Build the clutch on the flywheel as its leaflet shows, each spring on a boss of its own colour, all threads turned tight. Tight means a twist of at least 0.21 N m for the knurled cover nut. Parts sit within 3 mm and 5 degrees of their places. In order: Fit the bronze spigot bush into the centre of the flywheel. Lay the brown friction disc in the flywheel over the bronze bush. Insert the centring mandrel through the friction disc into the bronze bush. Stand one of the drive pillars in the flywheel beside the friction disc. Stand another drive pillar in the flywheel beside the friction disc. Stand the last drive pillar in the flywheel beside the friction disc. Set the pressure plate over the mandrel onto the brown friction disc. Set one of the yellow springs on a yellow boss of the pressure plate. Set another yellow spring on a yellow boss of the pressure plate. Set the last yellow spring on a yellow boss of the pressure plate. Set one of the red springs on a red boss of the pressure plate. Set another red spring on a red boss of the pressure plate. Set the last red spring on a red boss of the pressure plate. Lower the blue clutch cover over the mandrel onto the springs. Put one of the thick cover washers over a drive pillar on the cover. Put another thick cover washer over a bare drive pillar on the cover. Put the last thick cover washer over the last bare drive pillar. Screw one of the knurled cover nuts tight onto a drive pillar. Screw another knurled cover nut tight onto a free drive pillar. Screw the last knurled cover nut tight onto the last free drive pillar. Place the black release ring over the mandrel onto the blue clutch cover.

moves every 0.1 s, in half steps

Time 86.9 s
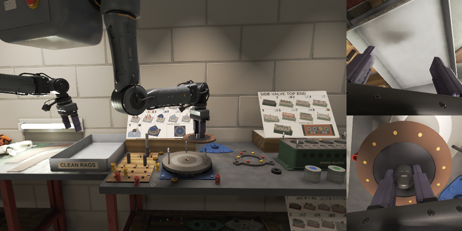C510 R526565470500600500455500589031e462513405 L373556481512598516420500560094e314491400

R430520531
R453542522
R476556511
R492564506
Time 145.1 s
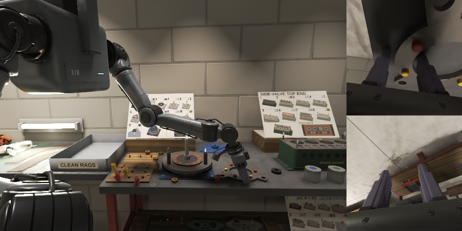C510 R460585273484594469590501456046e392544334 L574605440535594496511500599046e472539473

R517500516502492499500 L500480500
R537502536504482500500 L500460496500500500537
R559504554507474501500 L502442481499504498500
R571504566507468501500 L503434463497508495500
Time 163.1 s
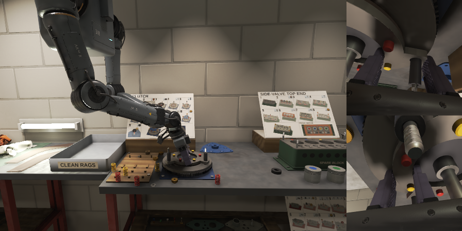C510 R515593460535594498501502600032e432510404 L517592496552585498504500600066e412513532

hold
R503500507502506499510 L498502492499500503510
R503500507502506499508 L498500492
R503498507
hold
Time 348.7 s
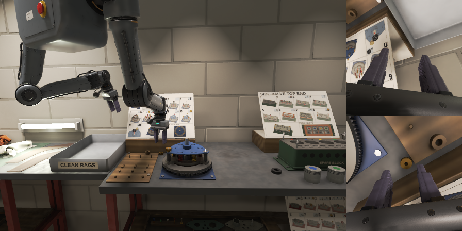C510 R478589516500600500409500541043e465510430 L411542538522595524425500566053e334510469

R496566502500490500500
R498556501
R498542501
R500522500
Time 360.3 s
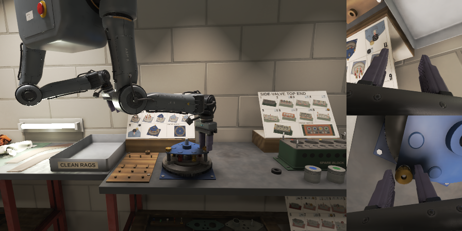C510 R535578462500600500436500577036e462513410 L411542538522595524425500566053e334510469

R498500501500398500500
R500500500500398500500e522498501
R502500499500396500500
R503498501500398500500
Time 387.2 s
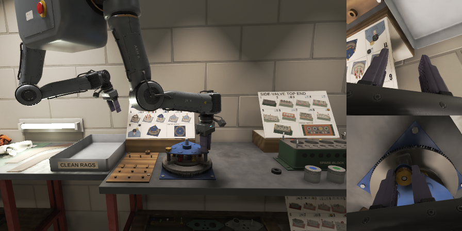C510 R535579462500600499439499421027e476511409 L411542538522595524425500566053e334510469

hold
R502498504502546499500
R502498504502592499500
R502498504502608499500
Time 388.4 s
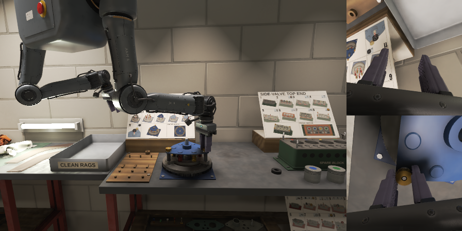C510 R535580462500600499463500593026e463513410 L411542538522595524425500566053e334510469

R502498504501610497500
R502498504501612497500
R502498504500612500500
R502498504500610500500
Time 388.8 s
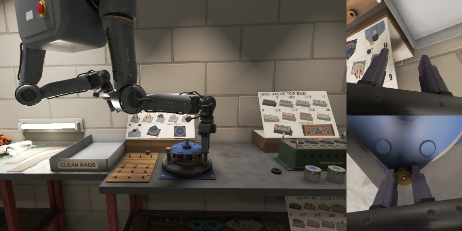C510 R535580462500600499545501590026e461513411 L410542538522595524425500566053e334510469

R502498504501610497500
R502496504501610497500
R502496504502610499500
R502498504502612499500
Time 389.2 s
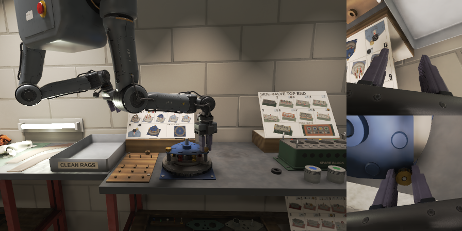C510 R535580462500600500596500529027e462513414 L410542538522595524425500566053e334510469

R503498501500614500500
R503498501500614500500
R501498502499616498500e509496524
R501498502499614498500
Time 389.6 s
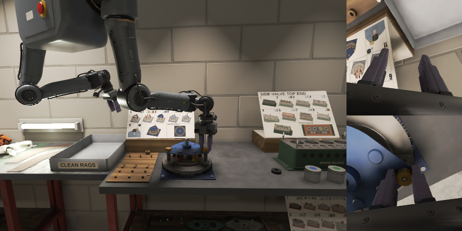C510 R535579462500600500585500448027e464512420 L411542538522595524425500566053e334510469

R500498500500604500510
R500498500500568500509
R498498501498528501500
hold
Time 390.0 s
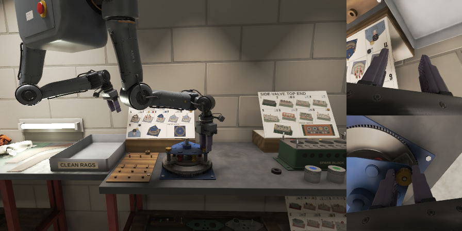C510 R535579462500600500558500418035e465511426 L411542538522595524425500566053e334510469

R498500501500504500500
hold
R500500500500500500500
hold
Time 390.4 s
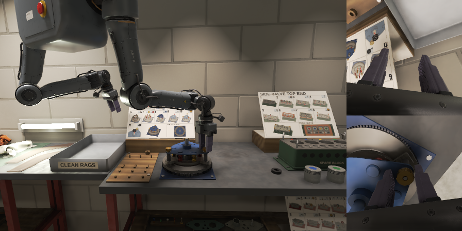C510 R535579462500600500557500418036e465511426 L411542538522595524425500566053e334510469

hold
hold
R519490511500498500500
R541478521500494500521
R562470524500478496500
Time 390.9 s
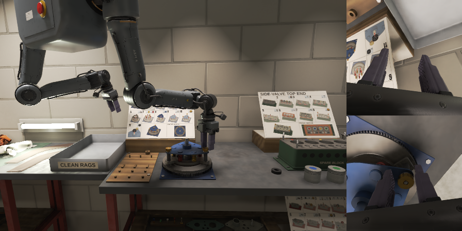C510 R539577465500600500559500419036e470510427 L410542538522595524425500566053e334510469

R575474518500460491500
R571484506499446489500
R565492496498440487500
R560496492497438488500
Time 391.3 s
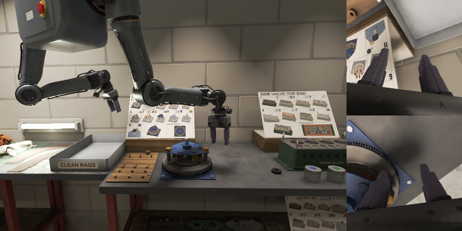C510 R555573467508600500584494447057e476509428 L411542538522595524425500566053e334510469

R559496490496440486500
R562496491494440487500
R560496492494438487500
R561494493491438486500
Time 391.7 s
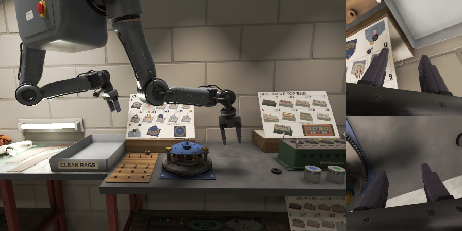C510 R568572465517599502598484492057e480508427 L411542538522595524425500566053e334510469

R560496492489440485500
R560496492489442485500e526496479
R559494490489442485500
R561494489487440486500
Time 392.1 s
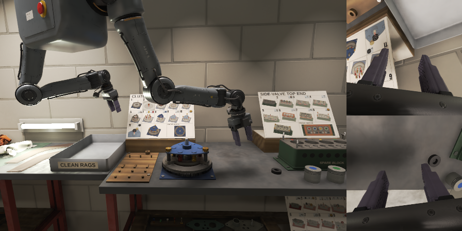C510 R582571463526596503589475538057e487507424 L411542538522595524425500566053e335510469

R560496492484442485500
R561494493482442486500
R560494492482442486500
R560494492482444484500
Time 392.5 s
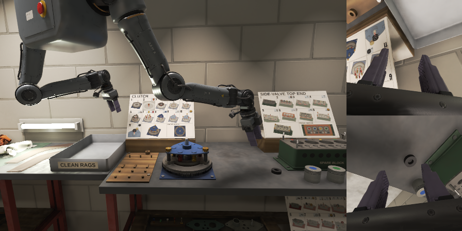C510 R595570461535594504559475576057e496504420 L411542538522595524425500566053e334510469

R560496492480444485500
R560494492477444484500
R562492491477444484500
R557496491475446485500
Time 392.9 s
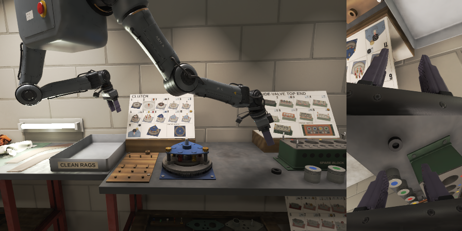C510 R609569459544590505518486597057e507498416 L411542538522595524425500566053e335510469

R552496493476452487500
R539496495482464491500
R527496496488478494500
R513500498494490496500
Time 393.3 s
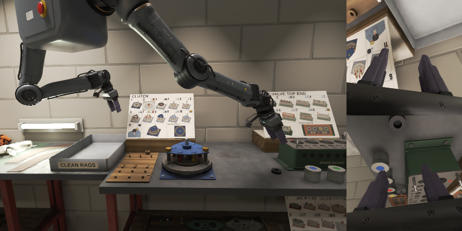C510 R618568457549587506489500599057e515491415 L411542538522595524425500566053e335510469

R503500501499496498500
hold
hold
hold
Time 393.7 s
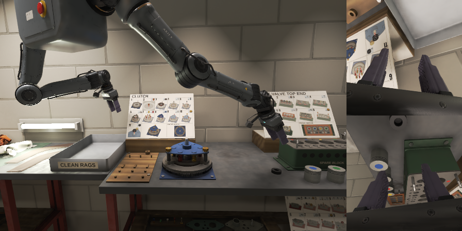C510 R618568457550587506487500599057e515491415 L411542538522595524425500566053e334510469

R500508500e501508497 L500508500e500508500
R500522500e501520497 L500522500e500522500
R500534500e502534499 L500536500e500534500
R500544500e501538502 L500546500e504540494
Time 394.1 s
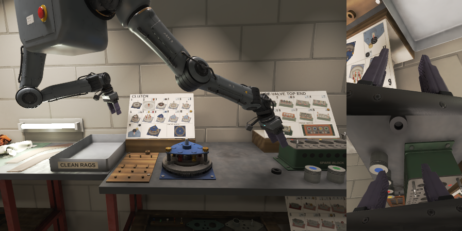C510 R618573458549587506488500599057e516495415 L411547538522595524425500566053e335514468

R500552500e503538505 L500552500e507542488
R500546500e502540504 L500546500e504540494
R500538500e500540500 L500538500e498540501
R500540500e500540500 L498538501e498540501
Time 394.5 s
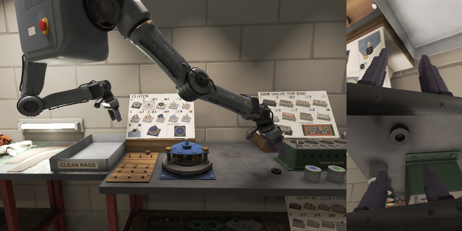C510 R618583457550587506488500599057e516504416 L411558538522595524425500566053e336523467

R500538500e500540500 L500538500e499540503
R500536500e500540500 L500538500e499540503
R501538502e500540500 L500538500e498540501
R500540500e499542498 L500538500e498540501
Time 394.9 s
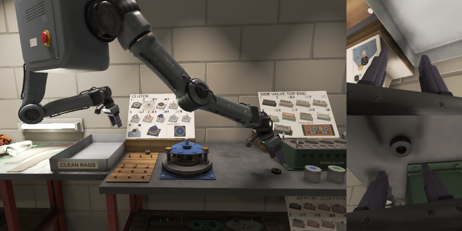C510 R618592458549587506488500599057e516513416 L411566538522595524425500566053e336532467

R500532500e497544495 L500530500e494540510
R500518500e497534493 L500518500e493530512
Le496512506
hold
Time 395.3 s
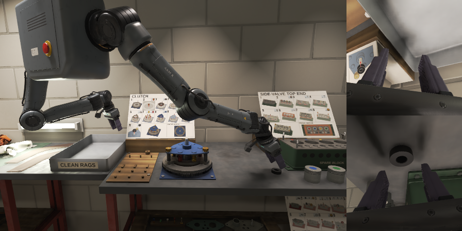C510 R618597458550587506488500599057e515520415 L410571538522595524425500566053e334539469

hold
hold
hold
R498518501
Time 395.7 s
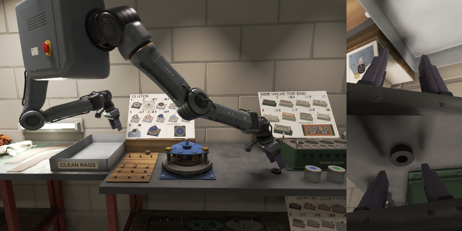C510 R618597457550587506488500599057e515519415 L411571538522595524425500566053e334538469

R497534499500502500500
R498534501
R501526502
R502514499
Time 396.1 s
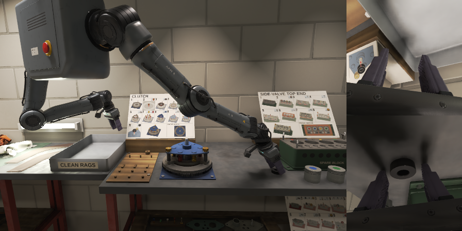C510 R618604458550587506489500599057e517517419 L411571538522595524425500566053e334538469

hold
hold
R500502500500500500460
R500502500500500500460
R500502500500500500460
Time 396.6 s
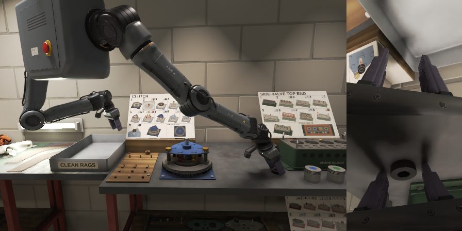C510 R618604457550587506488500599057e517517419 L411571538522595524425500566053e334538469

hold
R500500500500500500460
R500498500500500500460
hold
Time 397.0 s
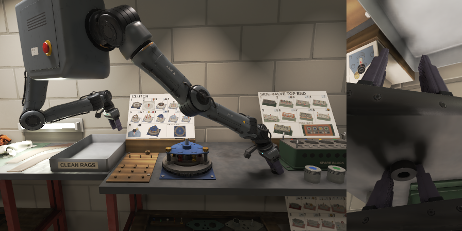C510 R618604457550587506488500599040e517517419 L411571538522595524425500566053e334538469

R500500500
hold
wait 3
R490480502
R476458505
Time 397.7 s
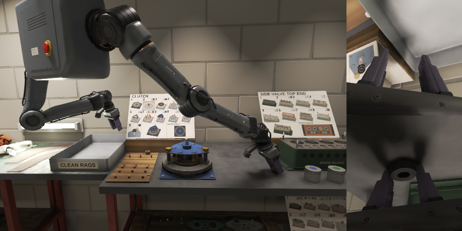C510 R617602458550587506489500599040e516519417 L411571538522595524425500566053e334538469

R448452507
R422452513
R407458518 L498500501
R402462517
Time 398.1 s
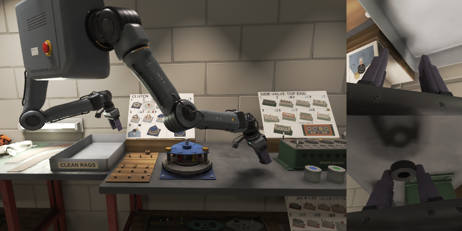C510 R602592460550587506488500599040e502529405 L411571538522595524425500566053e334538469

R400464518
R400464518
R400464518
R400466518
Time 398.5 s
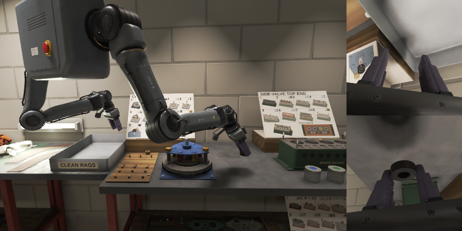C510 R580583464550587506489500599040e490534395 L411571538522595524425500566053e335538468

R401466520
R401464520
R402464517
R402464517
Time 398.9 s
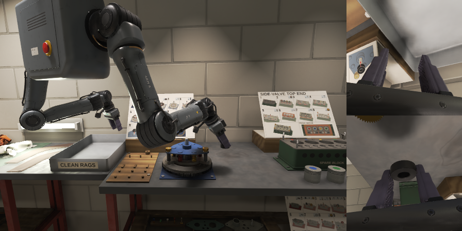C510 R558575468550586506488500599040e486533386 L411571538522595524425500566053e334538468

R401464520
R401464520
R400464518e540476486
R402466517
